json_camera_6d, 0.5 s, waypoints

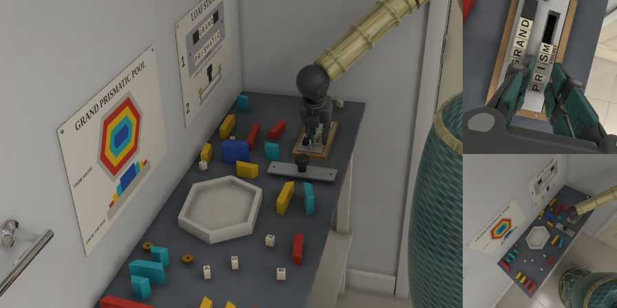R 252 -59 1759, 18 55 81, 95 13 -30, 25. Base. Camera 1791, -5 -85 -52
{"arm": {"position": [0.252, -0.059, 1.759], "rotation": [0.270, -0.823, 0.500, 0.945, 0.127, -0.301], "gripper": 0.025}, "base": [0.000, 0.000, 0.000]}

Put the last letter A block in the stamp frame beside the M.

{"arm": {"position": [0.226, -0.078, 1.703], "rotation": [0.135, -0.838, 0.528, 0.983, 0.046, -0.178], "gripper": 0.034}, "base": [0.000, 0.000, 0.000]}
